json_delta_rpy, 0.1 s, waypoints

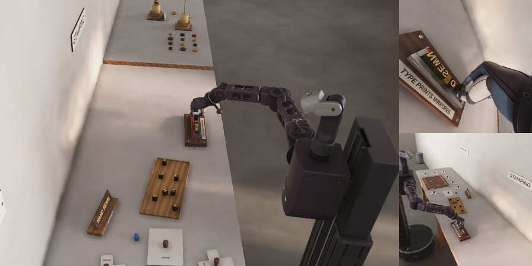R 465 -608 854, 6 -35 -94, 99 13 2, 6, tips 13 25 104, 13 51 106, 5 37 55, -8 35 49, -18 34 44. Base. Camera 427 1104 1983, 1 -81 -58, -99 -7 9

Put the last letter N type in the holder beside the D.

{"arm": {"position": {"x": 0.0, "y": 2.2, "z": -3.9}, "rotation": {"roll": -0.2, "pitch": 0.0, "yaw": 0.6}, "grip": 0.00, "thumb": {"thumb_x": 0.7, "thumb_y": 8.9, "thumb_z": -2.5}, "index": {"index_x": 2.0, "index_y": -8.9, "index_z": -3.3}, "middle": {"middle_x": -0.1, "middle_y": 0.0, "middle_z": -0.2}, "ring": {"ring_x": -0.3, "ring_y": -0.6, "ring_z": 0.7}, "little": {"little_x": 0.3, "little_y": 0.0, "little_z": -0.1}}, "base": {"forward": 0.7, "left": -0.4, "turn_left": 0.1}}
